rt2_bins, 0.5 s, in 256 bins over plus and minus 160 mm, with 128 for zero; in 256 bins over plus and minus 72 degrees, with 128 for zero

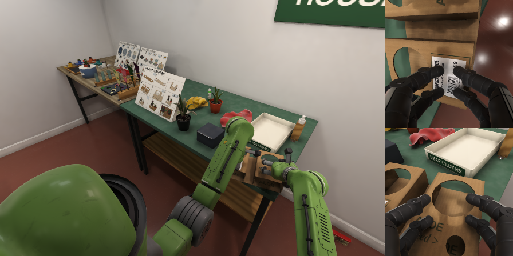R 722 154 950, 65 52 -56, 62 -78 0, 50, tips 18 -33 146, 18 33 146, -18 33 147, -18 -33 147. L 630 289 943, 32 12 -94, -88 -33 -34, 12, tips 19 13 146, 18 -15 146, -18 -14 147, -18 15 146. Base. Head 42 36. Camera 96 60 1526, 60 54 -58, 67 -74 0

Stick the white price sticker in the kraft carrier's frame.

0 128 128 128 128 128 128 154 128 128 128 128 128 128 128 129 127 128 127 128 123 126 141 128 128 128 228 128 127 128 128 128 128 128 128 128 128 127 128 128 128 128 128 128
